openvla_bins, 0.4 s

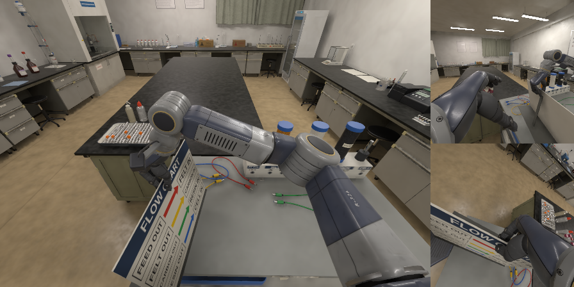R -144 121 465, 25 81 54, -93 4 37, 1, tips 15 32 124, 22 49 125, 5 47 123, -13 48 122, -28 49 109. L -439 110 269, 71 26 65, 0 93 -37, 96, tips 15 12 123, 21 -106 124, 4 -106 125, -13 -107 122, -28 -104 102. Base. Head 0 38. Camera 704, 0 -79 -62

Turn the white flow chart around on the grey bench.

102 137 126 128 87 96 0 129 128 128 128 128 128 128 128 128 129 127 128 128 128 128 128 128 128 128 128 128 255 128 128 128 128 128 128 128 128 128 128 128 128 128 128 128 128 128 128 128 128
